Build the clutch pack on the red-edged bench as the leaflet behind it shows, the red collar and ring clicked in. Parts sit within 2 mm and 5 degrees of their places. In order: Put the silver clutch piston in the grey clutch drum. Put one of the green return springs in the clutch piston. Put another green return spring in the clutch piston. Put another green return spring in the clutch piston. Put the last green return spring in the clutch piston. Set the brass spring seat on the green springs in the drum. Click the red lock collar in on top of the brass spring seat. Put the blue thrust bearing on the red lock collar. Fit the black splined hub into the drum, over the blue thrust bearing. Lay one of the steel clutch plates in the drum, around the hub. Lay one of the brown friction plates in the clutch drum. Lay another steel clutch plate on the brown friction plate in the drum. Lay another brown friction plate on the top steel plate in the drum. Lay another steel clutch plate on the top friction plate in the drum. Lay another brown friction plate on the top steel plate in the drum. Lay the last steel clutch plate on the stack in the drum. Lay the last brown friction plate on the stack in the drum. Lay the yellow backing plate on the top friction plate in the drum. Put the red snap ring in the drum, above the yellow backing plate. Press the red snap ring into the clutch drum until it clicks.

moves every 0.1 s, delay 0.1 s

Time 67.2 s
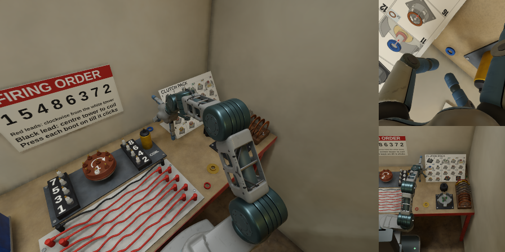C540 R462639434463573557416500446022t500479657i624500638m500520657r376500638e523568337

R467505506505509505500
R480504504503506503500
R492502502502503502500
Re499506498
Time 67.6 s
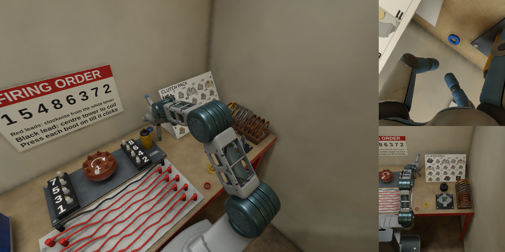C540 R450641436466567565410497456022t500479657i624500638m500521657r376500638e513571340

hold
hold
hold
R501497506503502501500
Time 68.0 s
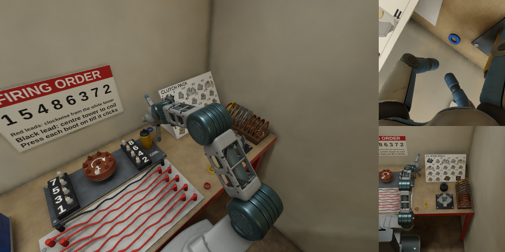C540 R450641436466567566410497456022t500479657i624500638m500521657r376500638e513572339

R501493513507504502500
R495493519511507503500
R488493523512509505500
R484494524512511506500
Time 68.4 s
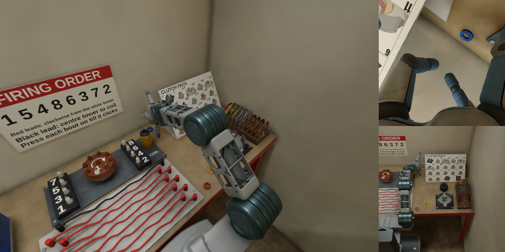C540 R449638443469558575407498463022t500479657i624500638m500521657r376500638e510574340

R485494525512512508500
R487496525511512509500
R490497526510512510500
R495499526509512511500
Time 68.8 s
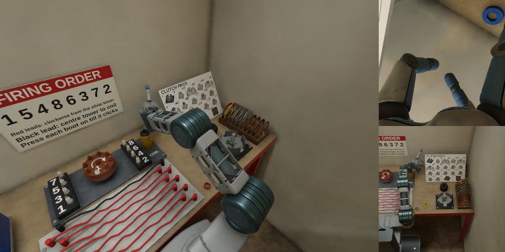C540 R443636454477542588403492478022t500479657i624500638m500521657r376500638e500581345

R500502524508511512500
R505506519506510512500
R507510514505509512500
R505514509504506509500
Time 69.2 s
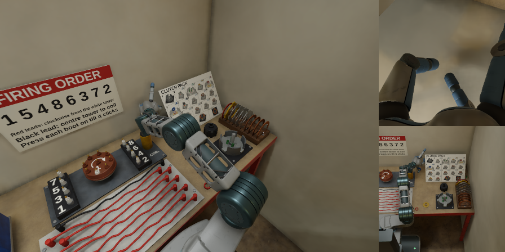C540 R444637463485529594403476492022t500479657i624500638m500521657r376500638e493590350

R503516504503503505500
R502515501
R500514500e498511502
R500513500
